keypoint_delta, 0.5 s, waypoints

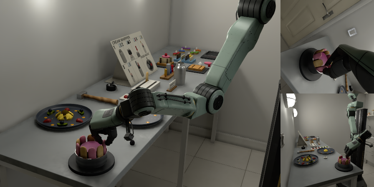R -110 575 1004, -1 90 43, -97 -12 22, 0, tips 19 45 149, 21 69 151, 8 54 78, -13 50 69. Base. Camera 672, 1 36 93, 100 -3 0

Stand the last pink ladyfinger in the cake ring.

R500507500500499499500499499t500500499i500500499r500500500 B500500500
